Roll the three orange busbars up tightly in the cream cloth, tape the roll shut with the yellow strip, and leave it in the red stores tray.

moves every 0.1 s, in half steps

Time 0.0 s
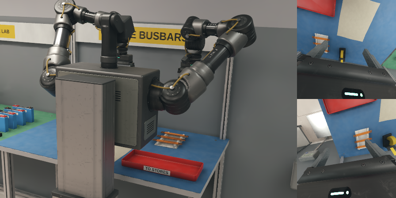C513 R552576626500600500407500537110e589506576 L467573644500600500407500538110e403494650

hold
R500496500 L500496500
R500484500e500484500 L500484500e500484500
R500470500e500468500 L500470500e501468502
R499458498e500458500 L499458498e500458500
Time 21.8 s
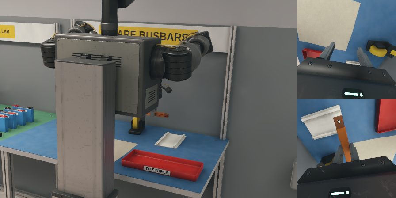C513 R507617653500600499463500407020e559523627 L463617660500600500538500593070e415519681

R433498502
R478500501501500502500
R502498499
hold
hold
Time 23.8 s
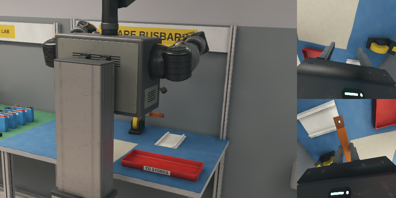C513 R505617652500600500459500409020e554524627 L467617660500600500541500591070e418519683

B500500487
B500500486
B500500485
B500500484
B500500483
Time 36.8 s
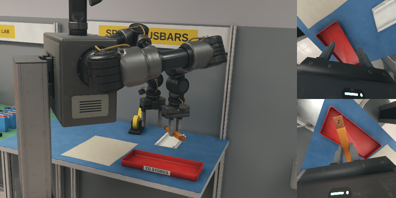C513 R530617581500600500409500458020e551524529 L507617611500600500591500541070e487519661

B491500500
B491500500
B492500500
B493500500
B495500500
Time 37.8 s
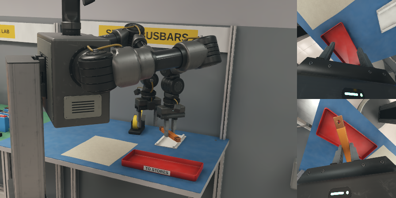C513 R525618579500600500409500458020e546524527 L502617609500600500591500541070e481519659

B495500500
B494500500
B493500500
B492500500
B491500500
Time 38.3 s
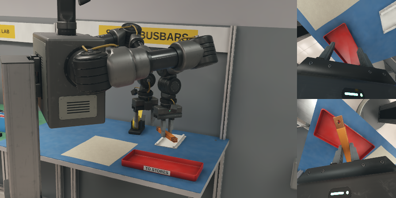C513 R521617577500600500409500458020e543524525 L498617608500600500591500541070e478519657

B490500500
B490500500
B490500500
B490500500
B491500500
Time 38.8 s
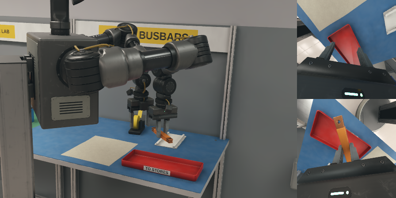C513 R516617575500600500409500458020e538524523 L493617605500600500591500541070e473519655

B492500500
B492500500
B493500500
B495500500
hold
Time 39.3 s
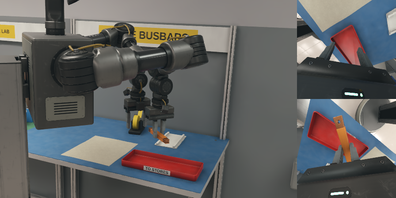C513 R513617573500600500409500458020e534524522 L490617604500600500591500541070e470519653

B498500500
hold
B498500500
B497500500
B495500500
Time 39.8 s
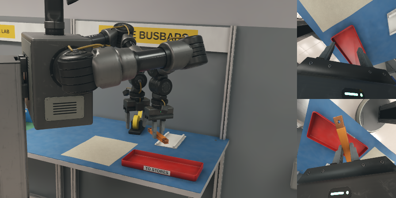C513 R512617573500600500409500458020e533524521 L489617603500600500591500541070e469519653

B494500500
B493500500
B491500500
B490500500
B490500500
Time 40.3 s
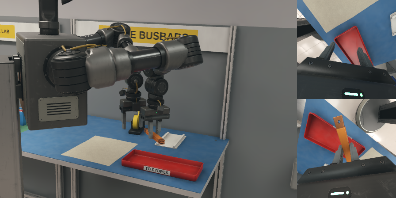C513 R509617571500600500409500458020e529524519 L485617602500600500591500541070e465519651

B490500500
B490500500
B491500500
B491500500
B492500500
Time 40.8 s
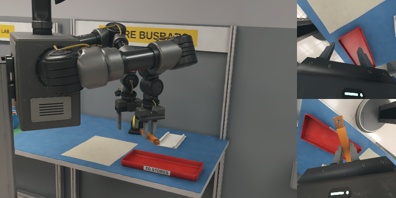C513 R504617569500600500409500458020e524524517 L481617600500600500591500541070e460519649

B493500500
B495500500
B496500500
hold
hold
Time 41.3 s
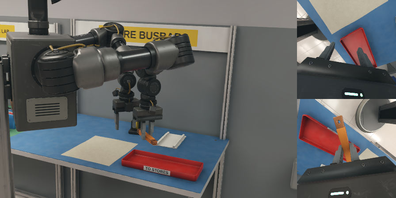C513 R501617568500600500409500458020e522524516 L478617598500600500591500541070e457519648

B500500502
B500500504
B500500506
B500500507
B500500509
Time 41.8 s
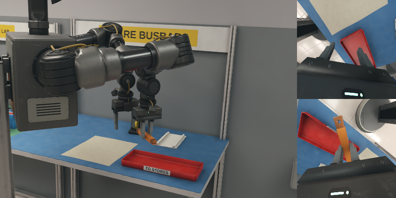C513 R501617569500600500410500457020e522524518 L477617600500600500590500543070e456519649

B500500511
B500500512
B500500513
B500500515
B500500516
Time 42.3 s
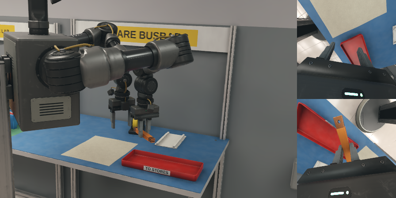C513 R498617575500600500412500452020e522524524 L473617604500600500588500548070e449519651

B500500516
B500500517
B500500517
B500500517
B500500517
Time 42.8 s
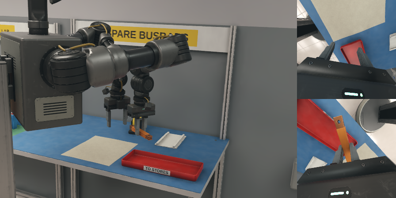C513 R494617581500600500415500447020e521524532 L467617608500600500585500553070e441519654

B500500517
B500500516
B500500515
B500500515
B500500514
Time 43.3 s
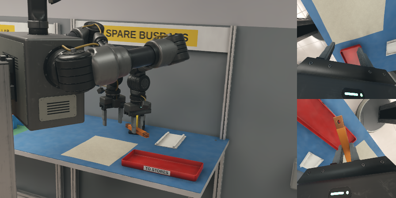C513 R490617587500600500419500442020e521524539 L462617612500600500581500558070e433519657

B500500512
B500500511
B500500510
B500500508
B500500506
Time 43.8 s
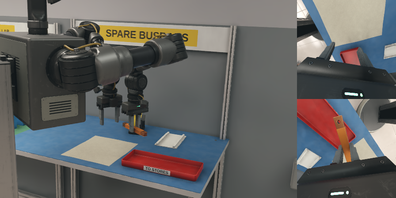C513 R488617590500600500421500439020e520524544 L458617615500600500579500561070e427519658

B500500504
hold
B500500501
B500500502
B500500503
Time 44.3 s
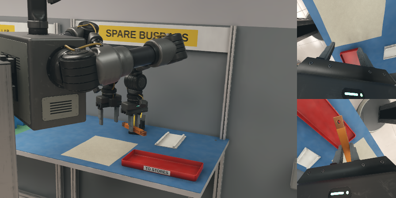C513 R487617591500600500422500438020e519524545 L457617615500600500579500562070e426519658

B500500505
B500500507
B500500509
B500500511
B500500513
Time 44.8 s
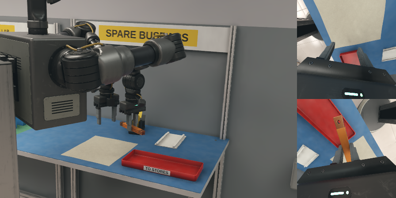C513 R485617594500600500424500435020e519524549 L454617617500600500577500564070e422519659

B500500513
B500500514
B500500515
B500500516
B500500517
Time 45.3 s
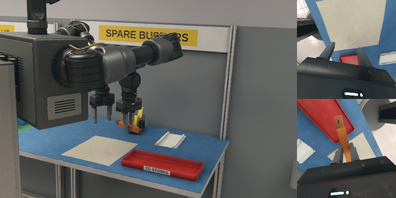C513 R480617599500600500427500431020e517524556 L449617620500600500573500569070e414519660

B500500517
B500500517
B500500517
B500500517
B500500517
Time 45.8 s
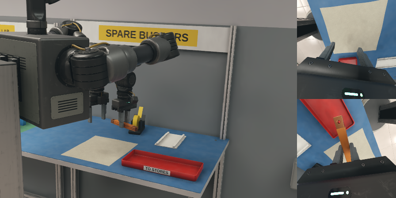C513 R475617604500600500432500427020e514524563 L442617623500600500568500573070e405519661

B500500516
B500500515
B500500514
B500500512
B500500511
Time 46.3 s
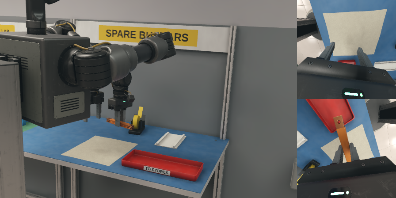C513 R471617608500600500436500423020e512524570 L437617625500600500564500577070e397519661

B500500509
B500500508
B500500506
B500500505
hold
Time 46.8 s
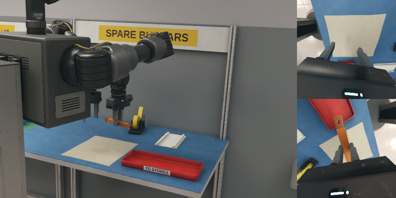C513 R468617610500600500438500421020e510524573 L434617626500600500562500578070e393519661

hold
B500500501
B500500503
B500500505
B500500507
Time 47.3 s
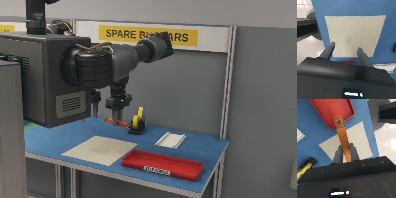C513 R467617611500600500439500421020e510524574 L433617627500600500561500579070e391519661

B500500509
B500500511
B500500512
B500500513
B500500514
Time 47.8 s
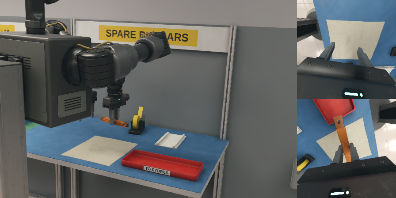C513 R463617614500600500443500418020e507524579 L428617628500600500558500582070e386519660

B500500515
B500500516
B500500517
B500500518
B500500517
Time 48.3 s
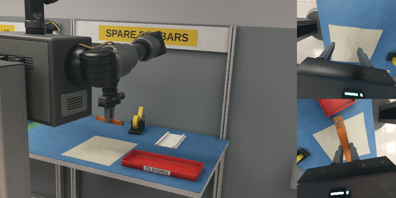C513 R457617618500600500448500415020e504524585 L421617630500600500552500585070e377519659

B500500517
B500500517
B500500517
B500500515
B500500514
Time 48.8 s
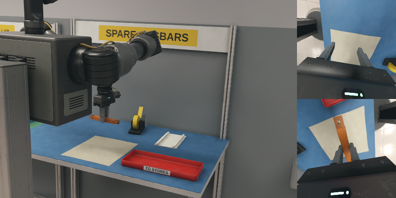C513 R451617621500600500453500412020e499524592 L414617631500600500547500588070e368519658

B500500514
B500500513
B500500511
B500500509
B500500507
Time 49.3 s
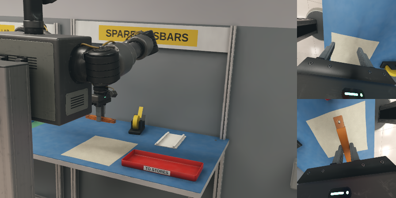C513 R447617623500600500457500410020e496524597 L409617632500600500543500590070e362519656

B500500506
B500500504
hold
B500500502
B500500506
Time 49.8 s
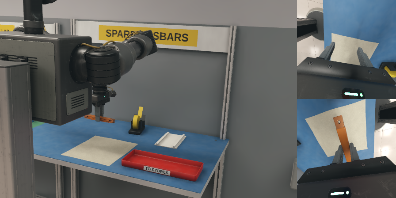C513 R445617624500600500458500409020e495524598 L408617632500600500542500591070e360519656

B500500508
hold
hold
hold
hold
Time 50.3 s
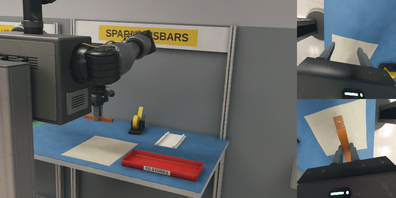C513 R444617624500600500459500409020e494524599 L406617632500600500541500591070e358519655

hold
hold
hold
hold
hold
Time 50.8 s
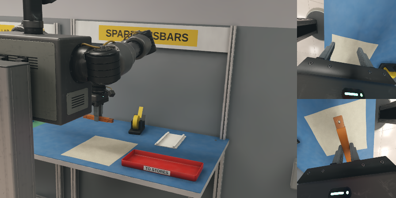C513 R444617624500600500459500409020e494524599 L406617632500600500541500591070e358519655

R499522498 L499508494500500500463
R499548498 L498518486
R500558500 L497524484
R500556500 L498524486
R499556498 L498522486
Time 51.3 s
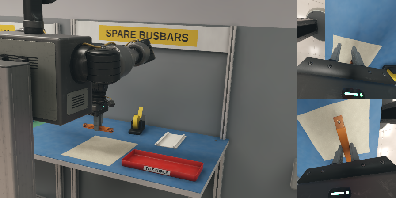C513 R444631624500600499460499409020e492533600 L406623629500600500541500591033e360523656

R501556497 L497520484
R501554497 L497522484
R500554500 L497522484
R500556500e487536501 L497522484
R499556498e488536499 L497522484
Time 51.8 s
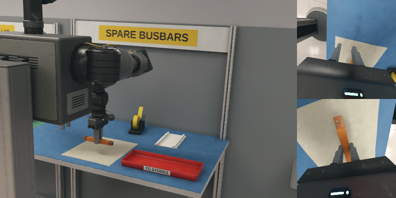C513 R444647624500600499459500409020e490545601 L405629624500600500541500591033e362528656

R499552498e492540497 L497522484
R500546500e492536497 L498522486
R500532500e493522499 L497522484
R499518498e494510501 L498522486
R499506498 L497522484
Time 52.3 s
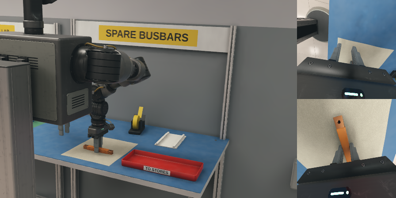C513 R444657624500600500459500409020e488553600 L404635621500600500541500591033e365534656

R500502500502500499513 L498520486
L498512490
hold
L500500500
R499496498 L503502501
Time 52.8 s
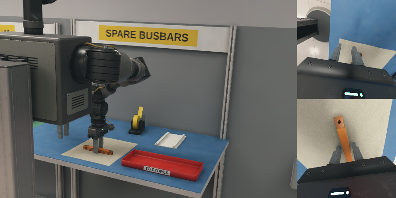C513 R444657624500600500459500409033e488553600 L404637619500600500541500591033e366537655

R499476498 L511510495
R503458497 L521520488
R508460479 L524524485
R514474458 L526526484
R518488443 L526526484
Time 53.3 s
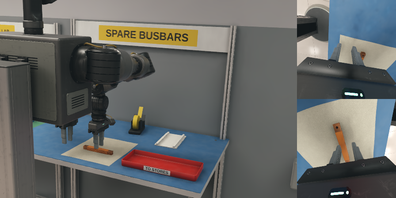C513 R446649618500600501459501409033e493547600 L410643616500600500541500591033e372542654

R521496435 L524524485e535516486
R518504430 L525524486e532516488
R517510428 L525526486
R517512428 L524526485
R516514433 L523522487
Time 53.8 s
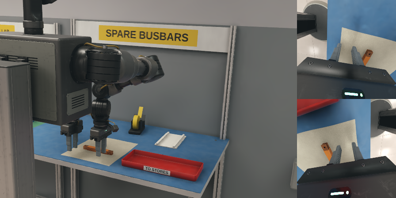C513 R451651599500600501459501409033e502550596 L416650612500600500541500591033e380548650

R508510461e513506494 L514514491
R503504488
hold
hold
hold
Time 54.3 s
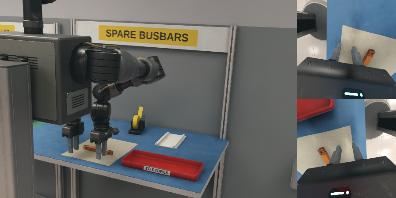C513 R451652596500600500459500409033e504551595 L417652611501600500541500591033e382550649

hold
R504500498 L504498498
hold
hold
hold
R499504503 L499506503
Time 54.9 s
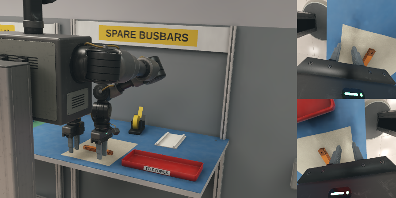C513 R452652596500600500459500409033e504551595 L418651611500600500541500591033e382550649

R500512504498502501500 L498514505501502502500
R499518503 L498520505
R500520500500500500500 L499520503
R500518500 L500518500
R500516500 L500516500
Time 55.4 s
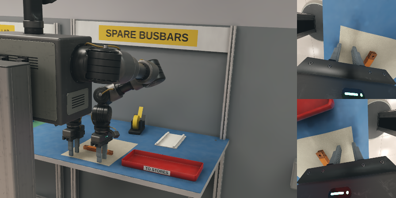C513 R452656596500600500459500409033e504554594 L418656612500600500541500591033e382554649

R500512500 L499512498
R500508500 L499508498
R500508500500500500497
hold
R500506500
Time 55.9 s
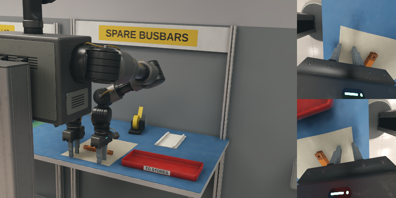C513 R452657596500600500459500409031e503555594 L418657612500600500542500591033e382554648

L500506500
R501504502500500500497 L500506500500500500495
hold
R502504504
R502506504
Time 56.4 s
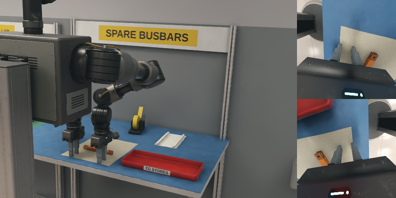C513 R452657596500600500459500409028e503555594 L417657612500600500542500591028e382554648

R502506504500500500496 L502504504500500500496
R503506505 L503506505
R503504507500500500495 L503506507500498500495
R503506507 L504506509
R503506507500500500496 L502506510500500500496
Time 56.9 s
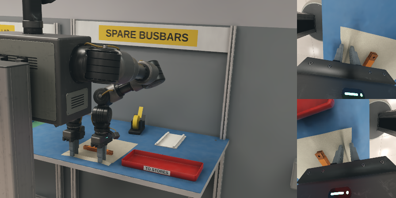C513 R452657597500600499459499409020e504555594 L418657612500600500541500591019e382554648

R504506509 L502506510
R504506509500502500494 L504506509502500499496
R505506511 L505506511
R505506511502500499495 L503508512500500500494
R506506513502500499495 L504506514500500500494
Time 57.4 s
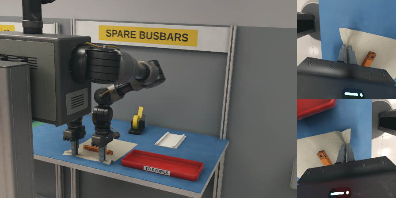C513 R452657598500600500459500409003e504555594 L418657614500600500542500591004e381554649

R505506511500500500500 L503506512
R505506511500500500495 L505506511502500499495
R505506511 L505506511
R505506511
L502508510
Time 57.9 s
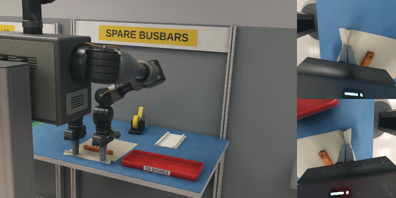C513 R453657599500600499459499409001e504555594 L419657614500600500542500591002e381554649

hold
hold
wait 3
R507496510502500499500 L503496512503498501500
R509486516 L506486517
R508478518 L508478518
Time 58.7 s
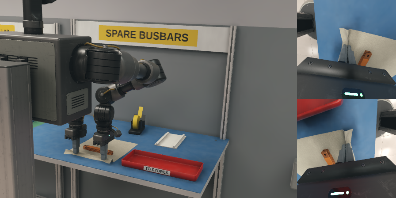C513 R454656601500600500459500409001e505553594 L420656617500600501541500591002e381553649

R510474522 L510474522500498500500
R513474527 L513474527
R516478535 L516478535
R519486542 L517484543
R520492544 L518492544
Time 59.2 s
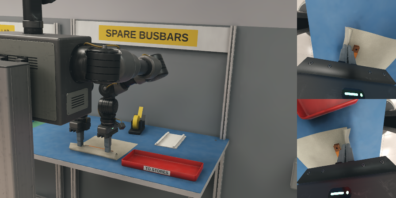C513 R458650610500600500459500409001e507548594 L423649625500600500540500592002e380547651

R520498544502500499500 L520498544
R519500542 L519500542
R516504535e495494503 L517504536e508494498
R514508531 L513508534
R513514527 L512512530
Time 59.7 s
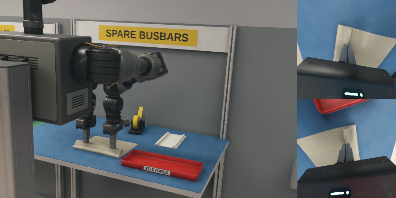C513 R462650620500600501459501409001e506547594 L428650636500600500540500592002e381546650

R512514525500500500511 L509516524500500500511
R508508516 L508510516
R504504509500500500519 L504502509500500500518
R503500507 L503498507
R505496511500500500507 L505496511502500499511
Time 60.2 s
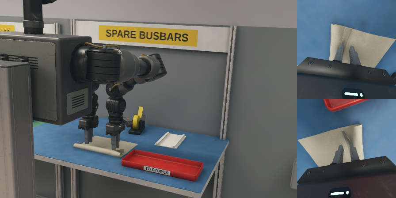C513 R465652625500600500459500409020e505548595 L430652640500600500540500592020e381547650

R506490513 L506492513
R506486513500500500508 L506486513500500500508
R505476511 L505476511
R503470507 L505470506
R501478502 L503478501
